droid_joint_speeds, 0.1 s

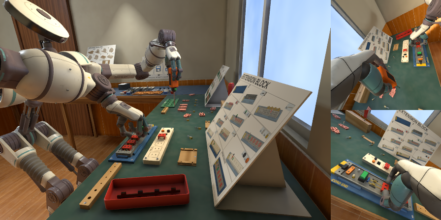R joints -37 135 64 133 49 -68 96, 633 -69 30, 1 4 -100, 100 9 1, 12, tips 24 34 134, 26 78 136, 9 56 79. L joints 111 64 -49 108 97 -81 -7, 703 288 241, -1 0 -100, -64 77 1, 36, tips 21 -29 153, 30 -85 154, 6 -86 154. Torso joints 275. Base. Camera 975 -629 329, -32 90 -28, 95 32 -6

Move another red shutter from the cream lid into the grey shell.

[0.01, 0.00, 0.00, 0.00, 0.01, 0.00, -0.01, 1.00, -0.004, -0.045, 0.015, -0.006, 0.034, 0.016, 0.000, 0.000, 0.000, 0.00, 0.00, 0.00, 0.00, 0.00, 0.00, 0.00, 0.82, 0.000, 0.000, 0.000, 0.000, 0.000, 0.000, 0.000, 0.000, 0.000, 0.000, 0.000, 0.000, 0.00]
